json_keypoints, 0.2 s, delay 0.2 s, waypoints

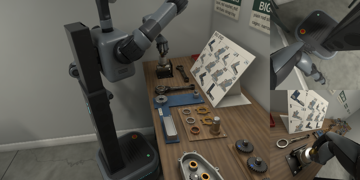R 391 -11 1023, 1 -1 -100, 8 -100 1, 21, tips 16 28 123, 25 65 124, 6 65 124, -13 42 57. L -62 238 469, -75 -5 -66, -62 42 67, 96, tips 17 13 122, 29 -106 123, 6 -107 125, -18 -107 121. Base. Camera -265 -980 1501, 34 77 -54, 88 -46 -12
{"right": {"points": [390.3, -10.5, 1142.8, 389.5, 8.9, 1022.6, 392.7, -31.9, 1023.0], "thumb": [16.1, 27.7, 122.8], "index": [25.2, 65.3, 124.1], "middle": [5.6, 65.1, 124.3], "ring": [-13.5, 42.0, 57.0]}, "left": {"points": [28.5, 243.9, 547.9, -97.3, 261.7, 507.7, -25.9, 213.5, 430.1], "thumb": [16.9, 12.6, 122.0], "index": [29.1, -106.0, 123.5], "middle": [5.6, -106.9, 124.6], "ring": [-18.0, -107.0, 121.0]}, "base": [0.0, 0.0, 0.000]}

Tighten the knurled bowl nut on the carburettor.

{"right": {"points": [391.8, -11.0, 1142.7, 400.6, -2.7, 1022.6, 381.8, -20.7, 1022.8], "thumb": [18.7, 50.3, 116.0], "index": [24.2, 53.6, 120.4], "middle": [5.6, 53.1, 119.4], "ring": [-13.3, 41.3, 57.9]}, "left": {"points": [29.2, 245.1, 547.0, -97.1, 261.8, 507.9, -25.9, 214.1, 429.7]}, "base": [0.0, 0.0, 0.001]}
